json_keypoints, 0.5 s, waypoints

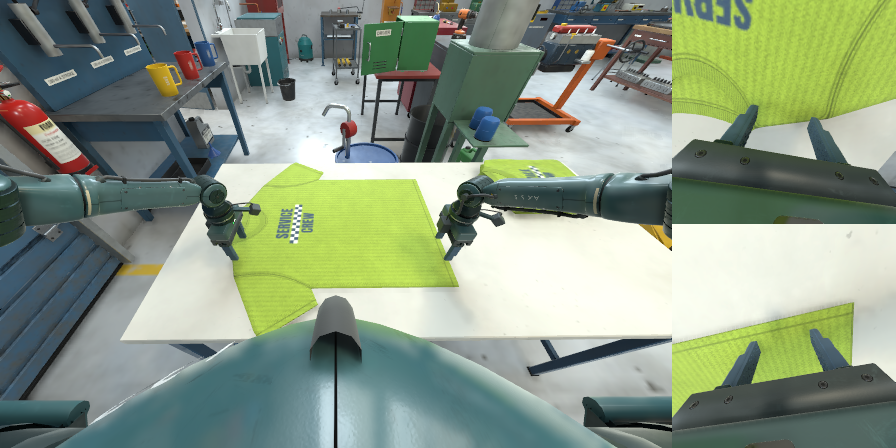R 507 -324 848, -1 0 -100, -100 0 1, 70. L 507 292 849, 0 -1 -100, -100 1 0, 70. Base. Head 0 48. Camera 108 0 1390, 67 0 -74, 0 -100 0
{"right": {"points": [507.6, -323.4, 967.7, 551.8, -323.7, 847.5, 461.8, -324.1, 848.0]}, "left": {"points": [507.4, 292.3, 969.2, 462.2, 292.1, 849.3, 552.2, 291.1, 849.1]}, "base": [0.0, 0.0, 0.000], "head": [-0.001, 0.839]}

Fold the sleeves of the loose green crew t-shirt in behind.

{"right": {"points": [507.9, -323.9, 934.8, 552.1, -324.0, 814.5, 462.0, -324.4, 815.1]}, "left": {"points": [507.1, 291.8, 936.6, 462.0, 291.7, 816.7, 552.0, 291.0, 816.6]}, "base": [-0.1, 0.0, 0.000]}
